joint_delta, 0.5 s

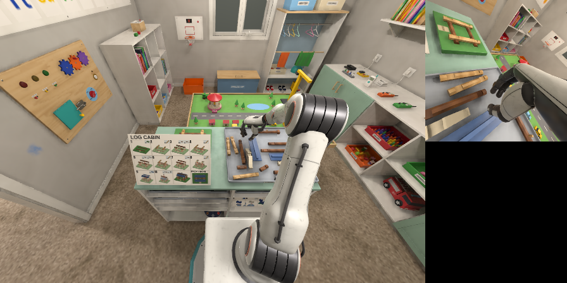R joints 19 34 96 39 48 -107, 694 -82 79, 0 1 -100, 78 62 1, 29, tips 21 41 176, 34 92 178, 9 92 177, -14 57 94, -31 56 84. Torso joints 509. Base. Head 0 48. Camera 21 156 774, 67 0 -74, 0 -100 0

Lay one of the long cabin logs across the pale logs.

R592507494517429594499t500500500i500499500m500500500r500500500l500500500 B500500500 E499500
